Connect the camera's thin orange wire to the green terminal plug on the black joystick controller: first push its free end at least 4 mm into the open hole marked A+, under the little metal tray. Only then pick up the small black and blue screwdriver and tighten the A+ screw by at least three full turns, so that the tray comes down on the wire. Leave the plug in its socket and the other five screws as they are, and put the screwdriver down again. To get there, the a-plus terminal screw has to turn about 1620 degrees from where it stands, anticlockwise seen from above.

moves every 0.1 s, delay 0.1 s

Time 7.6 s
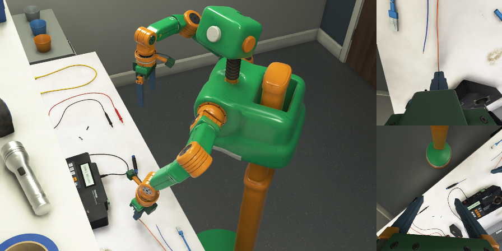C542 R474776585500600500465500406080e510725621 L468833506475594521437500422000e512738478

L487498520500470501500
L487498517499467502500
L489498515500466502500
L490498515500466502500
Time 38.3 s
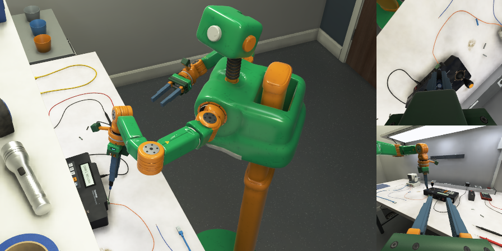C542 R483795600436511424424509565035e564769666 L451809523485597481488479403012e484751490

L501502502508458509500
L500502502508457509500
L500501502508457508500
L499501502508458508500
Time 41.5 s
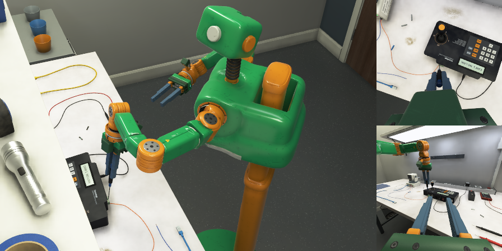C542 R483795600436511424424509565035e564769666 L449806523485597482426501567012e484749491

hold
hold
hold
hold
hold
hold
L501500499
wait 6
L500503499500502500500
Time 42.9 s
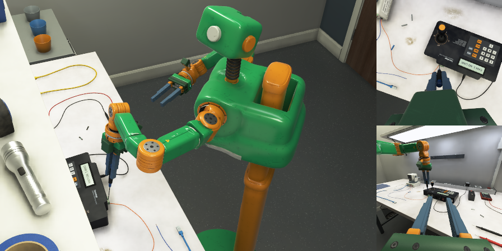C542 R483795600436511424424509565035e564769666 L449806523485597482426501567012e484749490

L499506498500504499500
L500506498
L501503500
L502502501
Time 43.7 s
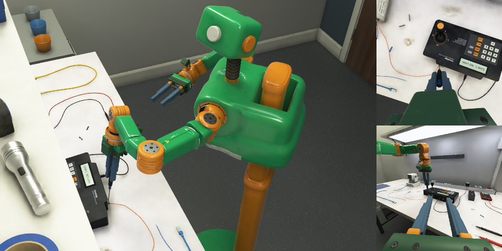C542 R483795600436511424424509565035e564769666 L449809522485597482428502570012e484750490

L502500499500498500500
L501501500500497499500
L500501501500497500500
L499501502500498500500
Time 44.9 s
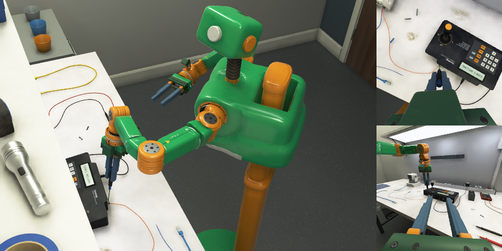C542 R483795600436511424424509565035e564769666 L449809522485597482412496547012e484750490

L503501500508455509500
L503502500508450510500e501498499
L504502500509449510500
L503502501509449510500
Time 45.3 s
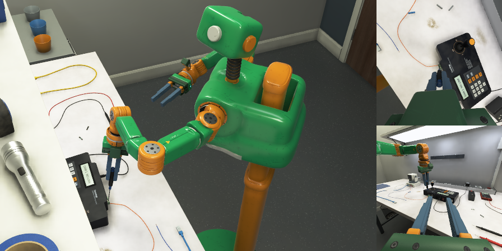C542 R483795600436511424424508565035e564769666 L450809522485597481404481479012e485750490

L503502501509449510500
L503502502509449510500
L502502502509450510500
L502502503509450510500
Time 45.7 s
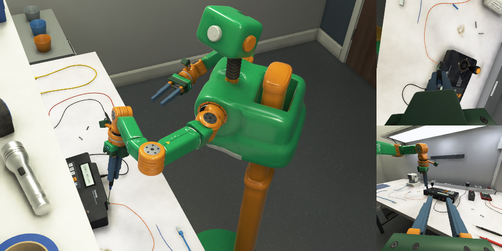C542 R483795600436511424424509565035e564769666 L451809523485597481448476418012e484751490

L501502503509449510500
L501502503509449510500e499497502
L500501503509450510500
L500501502508456509500
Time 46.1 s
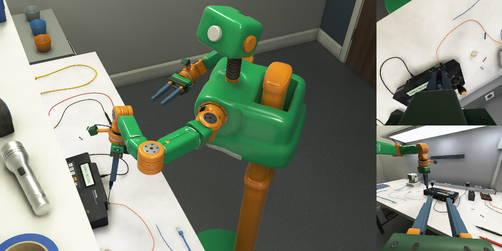C542 R483795600436511424424509565035e564769666 L451809524485597481521485403012e484750490

L500501502507464507500
L501498502504479504500
L501495501501496501500
L502493500497521496500
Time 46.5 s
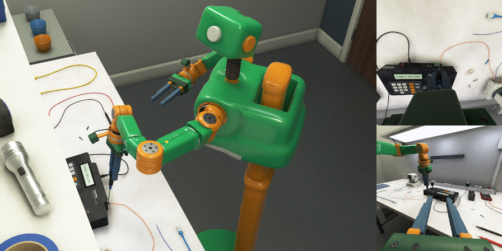C542 R483795600436511424424509565035e564769666 L451809524486597482552492415012e483750491

L503494499494542492500
L503496498492552490500
L501498497491554489500
L500499497491554489500
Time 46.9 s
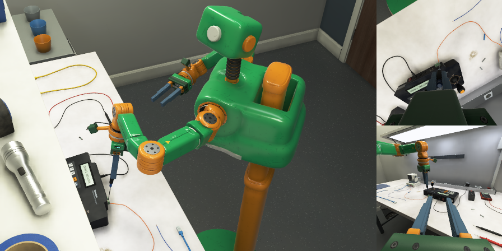C542 R483795600436511424424509565035e564769666 L451807524485597482484479404012e484750490

L500499498492554489500e502497498
L500499498492554489500
L499498498492554489500
L499499499492555489500
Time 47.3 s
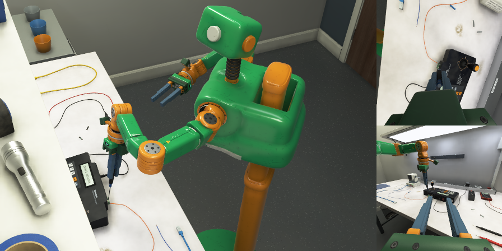C542 R483795600436511424424509565035e564769666 L451806523486597482417478448012e485750490

L499499499492555490500
L498499500491554490500
L498499500492551490500
L499499500495532493500
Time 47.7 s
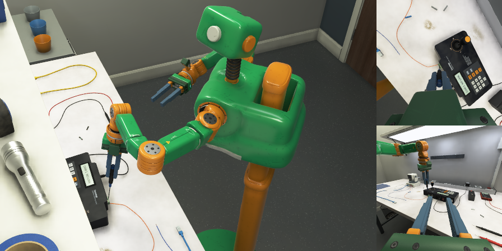C542 R483795600436511424424509565035e564769666 L450806523485597482404490525012e484750490

L501499500498512498500
hold
hold
L500500501497522495500e499495502
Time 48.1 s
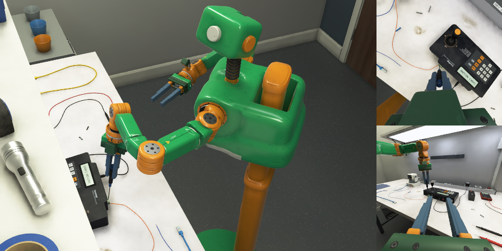C542 R483795600436511424424509565035e564769666 L450806523485597482407492535012e484750490

L499500501493544491500
L499499502492552490500
L500499502493547491500
L500500501495529494500
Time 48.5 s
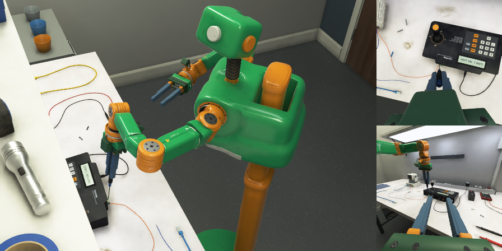C542 R483795600436511424424509565035e564769666 L449806523485597482449508586012e484749491

hold
hold
hold
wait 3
L500503499500504499500
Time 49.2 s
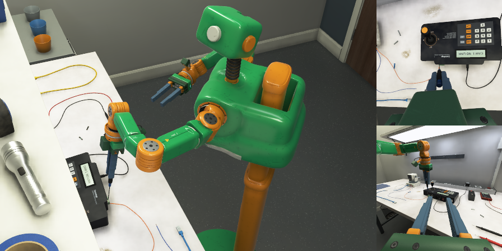C542 R483795600436511424424509565035e564769666 L449806523486597482457511590012e483749491

L499506498499507499500
L500506498
L501504500
L503502501
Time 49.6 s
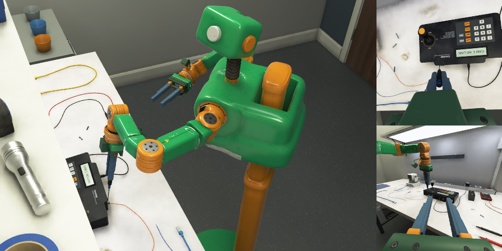C542 R483795600436511424424509565035e564769666 L448808523485597482463512592012e484749491

hold
L502501498
L502501497
hold
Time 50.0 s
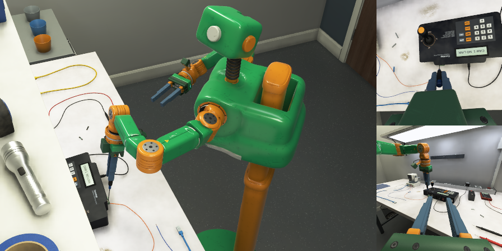C542 R483795600436511424424509565035e564769666 L449809523485597482463511592012e484750490

L501500499500498500500
L501500500
L500500501500498500500
L500500502500497500500
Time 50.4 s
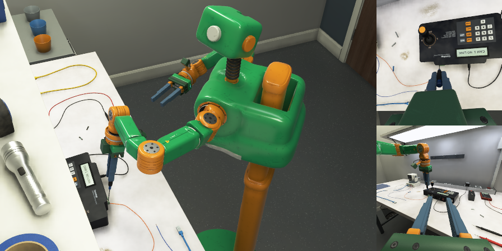C542 R483795600436511424424509565035e564769666 L449809523485597482461511592012e484750490

L500500503
L500501502501498501500
L501500501502498501500
L501500500502497501500
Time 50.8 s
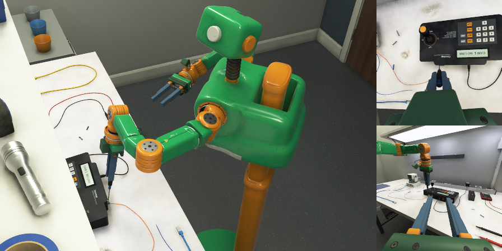C542 R483795600436511424424508565035e564769666 L448809523486597481457511590012e483750491

L502501499502494501500
L502501499503486503500
L502501499504476505500
L502501499506465507500
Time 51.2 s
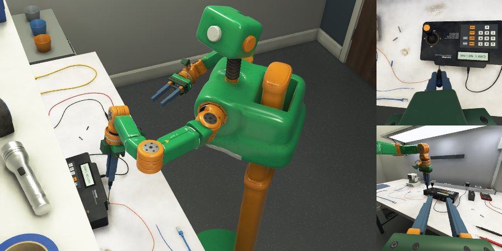C542 R483795600436511424424509565035e564769666 L449809523485597481444507582012e484750490

L503501498508456509500
L503501499509451510500
L503501499509450509500e501498500
L503501500508450509500
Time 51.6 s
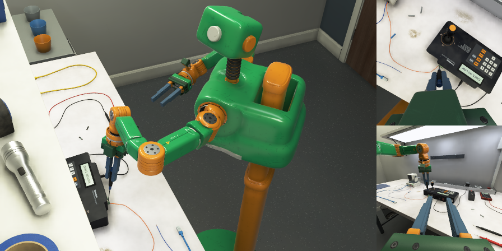C542 R483795600436511424424508565035e564769666 L449809522485597481406491532012e484750490

L504502500508450510500
L504502501508450510500
L504502501509450510500
L503502501509450510500
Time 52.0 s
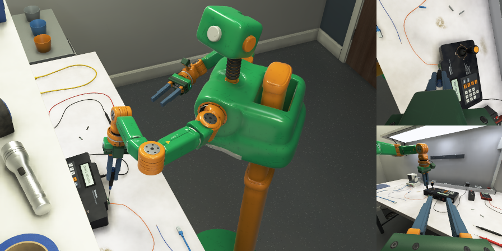C542 R483795600436511424424508565035e564769666 L450809522485597481411478459012e484751490

L503502502509450510500
L502501502509451509500
L502501503509452509500e499498502
L502501503508456508500
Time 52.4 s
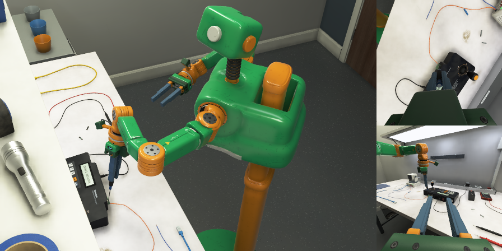C542 R483795600436511424424509565035e564769666 L451809523485597482465477409012e484751490

L502501502506464507500
L501501502504480504500
L501501501502493501500
hold
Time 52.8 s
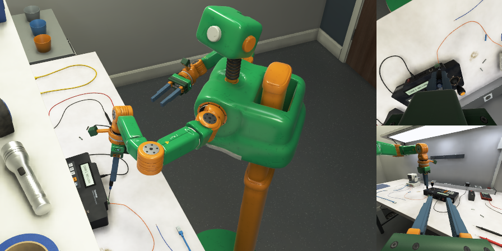C542 R483795600436511424424509565035e564769666 L451809524485597481508482402012e484751490

hold
L501501501504483503500
L501501502506464507500
L500501503507457509500
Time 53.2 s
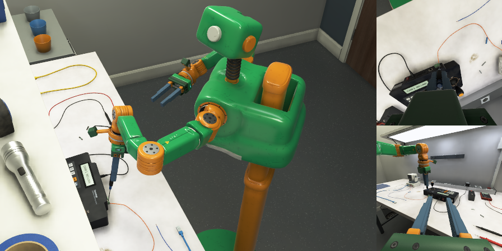C542 R483795600436511424424509565035e564769666 L451809524485597482526486405012e484751490

L500501503507458508500
L500501502507462508500
L500500502506468506500
L500498501504481503500e501496499
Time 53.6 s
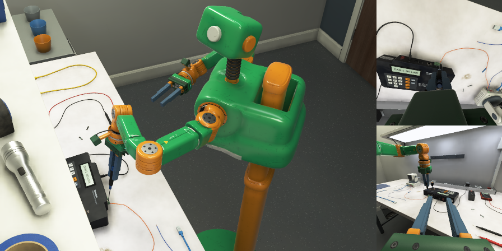C542 R483795600436511424424509565035e564769666 L451809525485597481576499435012e483751491

L501495501502497500500
L503493501498522496500
L504494500494543492500
L503496498491552490500
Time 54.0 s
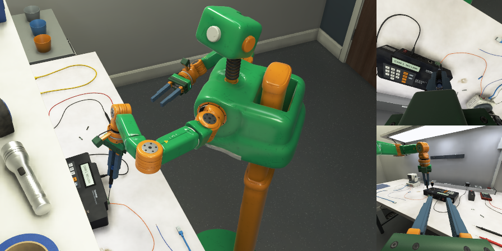C542 R483795600436511424424509565035e564769666 L451808525486597483568497427012e483750491

L502498497491554490500
L501499497492555489500
L501499497492555489500
L501499498491555489500
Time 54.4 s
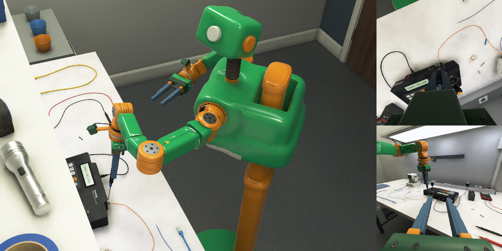C542 R483795600436511424424509565035e564769666 L451807524486597482493481402012e484750490

L501499498491555490500e500497501
L500499498492554489500
L499499498492554489500
L499499498492555489500
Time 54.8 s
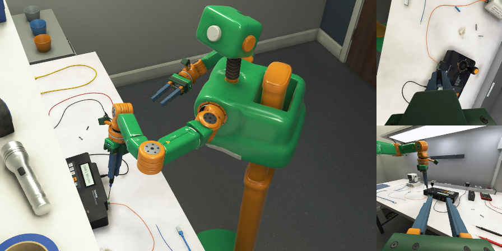C542 R483795600436511424424509565035e564769666 L451806523486597482423478441012e484750490

L498498499491555489500
L498499500491555489500
L498499500492554489500
L499499501492552490500e499496502
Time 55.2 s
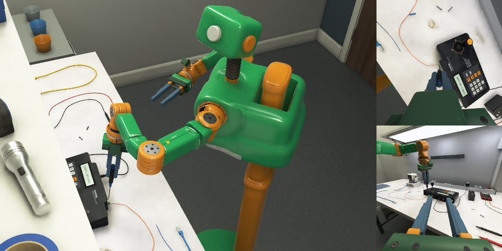C542 R483795600436511424424509565035e564769666 L450806523486597482402489519012e484750490

L499499501493547491500
L500499501495529494500
L501500500498511498500
hold
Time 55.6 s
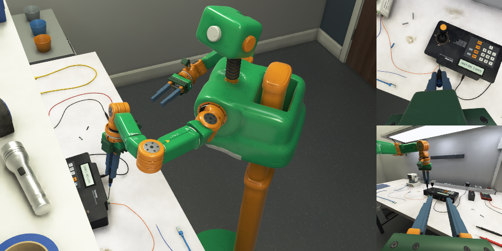C542 R483795600436511424424509565035e564769666 L449806523486597481426502567012e484749491

hold
hold
hold
hold
L500503499499507499500
